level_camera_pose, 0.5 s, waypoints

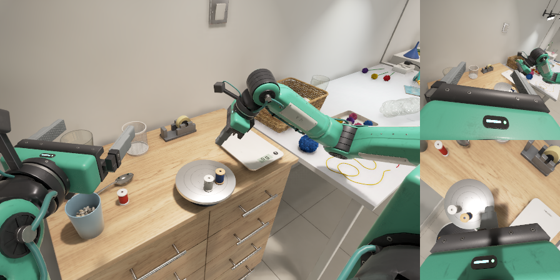R 54 442 617, -44 89 10, 8 -8 99, 0. L -179 242 349, 11 7 99, 99 -1 -10, 110. Camera 588, 3 58 81, 100 -5 0
R513610404456589510508492599000 L455560337511507599599499490110

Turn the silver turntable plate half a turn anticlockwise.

R512618404469594514508488599000 L455560337511507599599499489110
